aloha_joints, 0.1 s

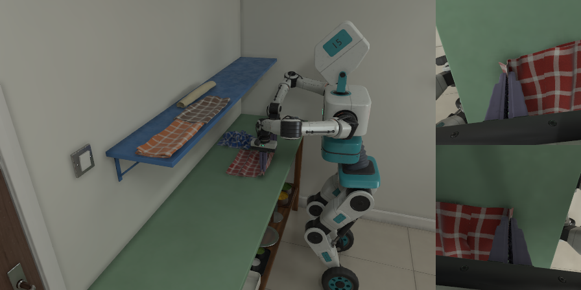R joints 102 20 -110 104 97 -72 -2, 406 -51 42, 0 0 -100, -99 11 0, 3. L joints 107 42 -117 110 97 -71 -33, 430 189 44, 0 -1 -100, 99 -11 0, 3. Torso joints 292. Base. Camera 206 1810 999, 25 -86 -44, -96 -26 -4
[1.860, 0.738, -2.043, 1.914, 1.686, -1.236, -0.573, 0.02, 1.772, 0.354, -1.914, 1.823, 1.692, -1.265, -0.042, 0.02, 0.292, 0.000, 0.000, 0.000]

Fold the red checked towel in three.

[1.878, 0.724, -2.013, 1.860, 1.731, -1.279, -0.617, 0.04, 1.791, 0.352, -1.885, 1.773, 1.732, -1.304, -0.093, 0.04, 0.292, 0.000, 0.000, 0.000]
